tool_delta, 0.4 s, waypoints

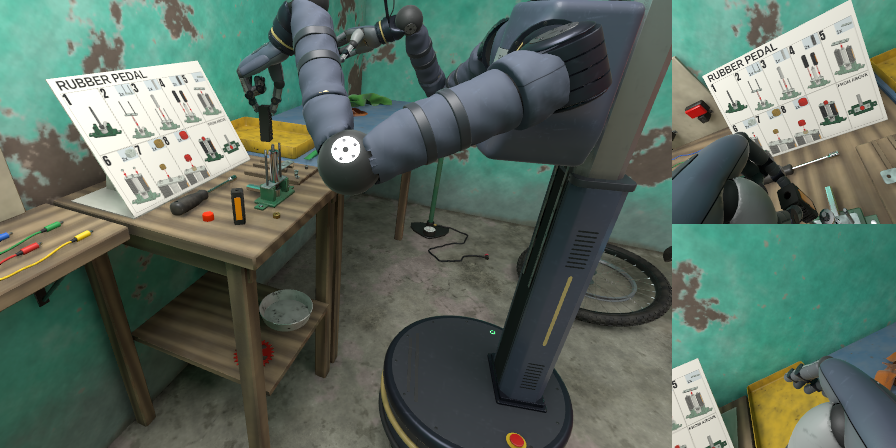R -6 101 1181, -74 57 -36, -48 -7 88, 96, tips 15 -12 123, 21 106 124, 4 106 125, -13 107 122, -28 104 102. L -144 173 826, 3 98 17, 99 0 -16, 9, tips 15 -29 124, 15 -63 125, 7 -45 63, -10 -42 56, -22 -42 51. Base. Camera 1190, 1 48 88, 100 -3 0

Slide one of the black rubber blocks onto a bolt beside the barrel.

R500500500 L543512516495500527491t501491497i501510497m500500500r500500500l500500500 B500500500
